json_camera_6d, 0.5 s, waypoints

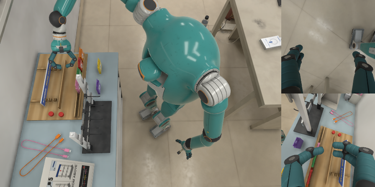R -386 -128 1017, -6 88 47, -92 13 -37, 19, tips 0 -19 129, 12 18 130, -12 18 130. L 320 422 1532, -3 40 92, -55 -77 32, 126, tips 0 75 145, 12 -74 147, -12 -74 147. Base. Camera 1916, 3 -40 -92
{"right": {"position": [-0.386, -0.128, 1.017], "rotation": [0.391, 0.458, -0.798, -0.918, 0.134, -0.373], "gripper": 0.019, "thumb": [0.000, -0.019, 0.129], "index": [0.012, 0.018, 0.130], "middle": [-0.012, 0.018, 0.130]}, "left": {"position": [0.320, 0.422, 1.532], "rotation": [-0.836, 0.493, -0.240, -0.548, -0.773, 0.319], "gripper": 0.126, "thumb": [0.000, 0.075, 0.145], "index": [0.012, -0.074, 0.147], "middle": [-0.012, -0.074, 0.147]}, "base": [0.000, 0.000, 0.000]}

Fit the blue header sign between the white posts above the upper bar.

{"right": {"position": [-0.540, -0.088, 1.056], "rotation": [-0.142, 0.353, -0.925, -0.965, -0.258, 0.049], "gripper": 0.020, "thumb": [0.000, -0.019, 0.129], "index": [0.012, 0.018, 0.130], "middle": [-0.012, 0.018, 0.130]}, "left": {"position": [0.320, 0.421, 1.532], "rotation": [-0.836, 0.493, -0.241, -0.548, -0.774, 0.318], "gripper": 0.126, "thumb": [0.000, 0.075, 0.145], "index": [0.012, -0.074, 0.147], "middle": [-0.012, -0.074, 0.147]}, "base": [0.000, 0.000, 0.000]}
